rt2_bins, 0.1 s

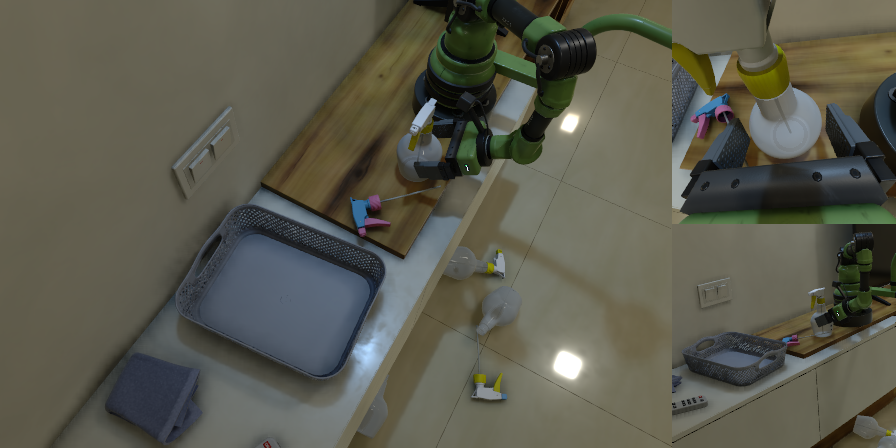R 197 29 513, 16 -88 -44, -98 -18 0, 94. Camera 855 211 1335, -44 -26 -86, -51 86 0

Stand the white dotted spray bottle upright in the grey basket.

0 129 125 126 128 128 128 0
